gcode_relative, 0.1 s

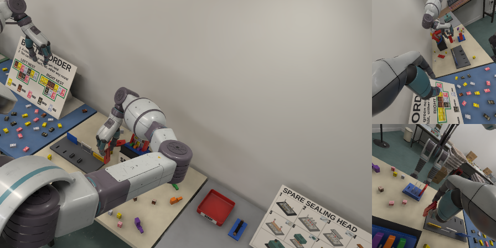R 574 52 144, -3 2 -100, -99 11 3, 12, tips 21 36 153, 23 81 154, 9 55 79. L 674 564 328, 0 0 -100, -26 96 0, 16, tips 22 -32 153, 23 -84 154, 9 -54 93. Base. Camera -224 -643 1274, 69 30 -66, 53 -83 17

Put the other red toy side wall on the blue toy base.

T1 G91 G1 X-1.5 Y-25.2 Z0.3 A-0.2 B-0.2 C-0.3 S0.0
T1 M100 (middle) 0.0 1.0 -0.9
T2 G91 G1 X0.0 Y0.0 Z0.0 A0.0 B0.0 C0.0 S16.6
